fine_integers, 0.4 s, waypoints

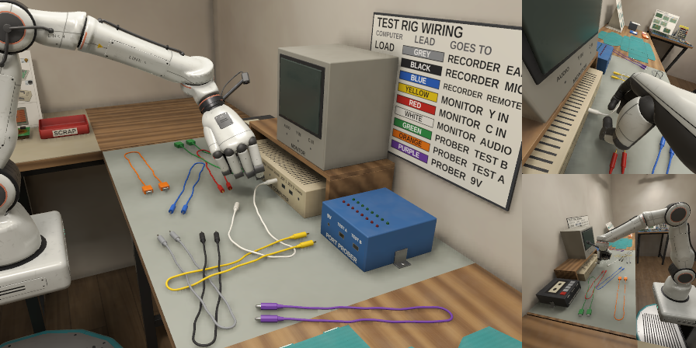R 652 -152 60, 35 -3 -94, -10 -100 0, 7, tips 24 46 155, 25 87 156, 9 62 105, -14 57 94, -31 56 84. Base. Camera 223 -1093 519, 39 83 -40, 90 -43 0
65229,-15178,6040,30764,-1541,5502,724,2392,4571,15484,2511,8672,15647,868,6177,10529,-1415,5686,9356,-3078,5601,8422,0,0,0

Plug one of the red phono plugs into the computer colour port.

63285,-10855,6999,28943,-7230,5205,736,2469,4591,15488,2485,8690,15642,880,6159,10454,-1422,5684,9358,-2978,5501,8422,5,4,-1
